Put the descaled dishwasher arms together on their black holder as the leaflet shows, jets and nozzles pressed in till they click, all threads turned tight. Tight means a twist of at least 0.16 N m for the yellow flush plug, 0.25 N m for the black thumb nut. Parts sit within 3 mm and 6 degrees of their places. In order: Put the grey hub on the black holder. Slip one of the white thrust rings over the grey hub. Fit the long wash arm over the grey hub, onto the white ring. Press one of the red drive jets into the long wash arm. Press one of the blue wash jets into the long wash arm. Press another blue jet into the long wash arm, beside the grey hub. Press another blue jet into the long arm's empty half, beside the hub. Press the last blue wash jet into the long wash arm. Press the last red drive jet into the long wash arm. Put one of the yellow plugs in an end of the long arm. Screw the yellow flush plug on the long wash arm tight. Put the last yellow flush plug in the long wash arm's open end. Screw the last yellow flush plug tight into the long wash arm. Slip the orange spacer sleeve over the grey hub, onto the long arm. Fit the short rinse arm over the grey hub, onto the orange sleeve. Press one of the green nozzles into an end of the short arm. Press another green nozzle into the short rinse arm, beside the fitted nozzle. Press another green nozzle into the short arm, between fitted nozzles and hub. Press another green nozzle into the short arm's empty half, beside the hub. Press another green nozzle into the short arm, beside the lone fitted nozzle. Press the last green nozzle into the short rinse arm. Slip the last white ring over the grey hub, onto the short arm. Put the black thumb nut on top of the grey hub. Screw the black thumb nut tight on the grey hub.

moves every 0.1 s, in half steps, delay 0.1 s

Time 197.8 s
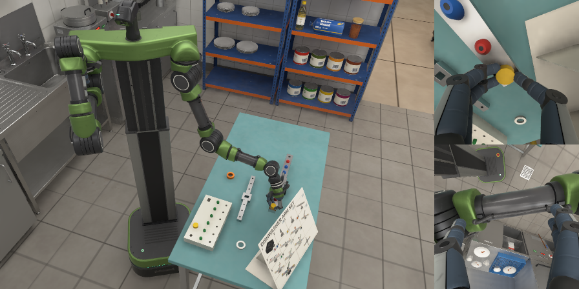C543 R374695538500600500518500402126t500425646i512574647m488574647e385718489 L587873538500600501545500410019t500518644i512482646m488482646e500801587

hold
hold
hold
hold
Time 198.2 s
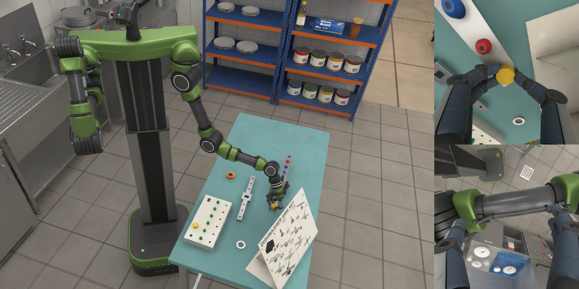C543 R374695538500600501518501402126t500425646i512574647m488574647e385718489 L588873538500600501552501415019t500518644i512483646m488482646e500801587

L496496502t500483493i500514495m500514495
Lt500494498i500505499m500505499
L496494502t500501500i500499500m500499500
L496492500t500502500i500498500m500498500
L496480500t500503500i500497500m500497500
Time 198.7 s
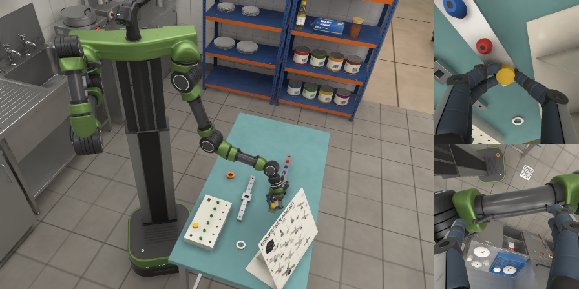C543 R374695538500600500518500402126t500425646i512574647m488574647e385718489 L587872538500600501553501415022t500520644i512481646m488480646e500801587

L494472501t500503500i500496500m500496500
L478472496500504500500t500506501i500493500m500494500
L453484490500508500500i500494500
L416494481500516500500
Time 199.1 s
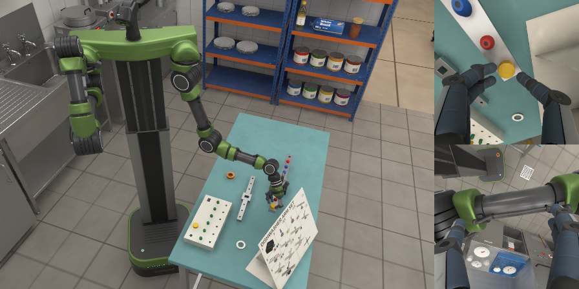C543 R374695538500600500518501402126t500425646i512574647m488574647e385718489 L586869538500600501552501415033t500525645i512475647m488475646e499802587

L383498472500522500500
L359500466500528500500t500501500
L348500463498530500500
L344502463498530500500
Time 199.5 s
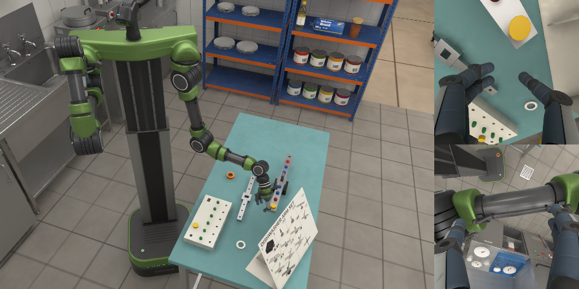C543 R374695538500600500518501402126t500425646i512574647m488574647e385718489 L568869533500600501541501409037t500528645i512473647m488474646e487805591

L344502463498530500500
L344502463500530502500
L344502463500530502500
L346504463498530502500
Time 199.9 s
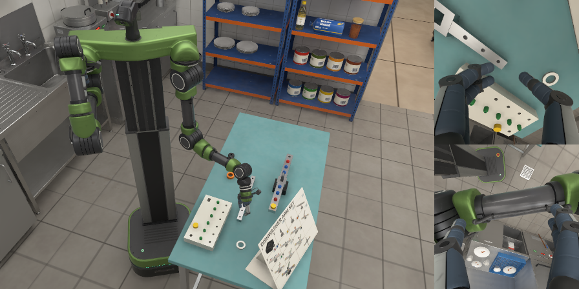C543 R373695538500600500518501402126t500425646i512574647m488574647e385718489 L543869527501600501526500403038t500528645i512473647m488473646e473807597

L344504463498530502500
L344504463498530502500
L346502463498530502500
L346502463498528502500
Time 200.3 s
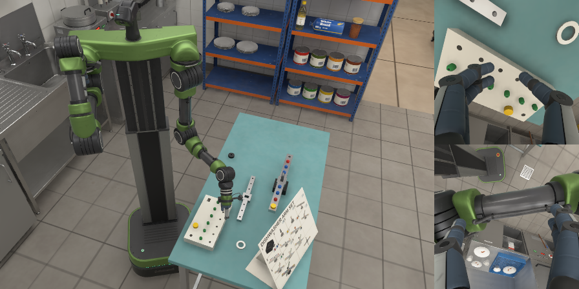C543 R373695538500600500518501402126t500425646i512574647m488574647e385718489 L518870521501600500509500400038t500528645i512473647m488473646e465807606

L346502463498528502500
L350506465498528502500
L363508468498526500500
L393514475498520502500
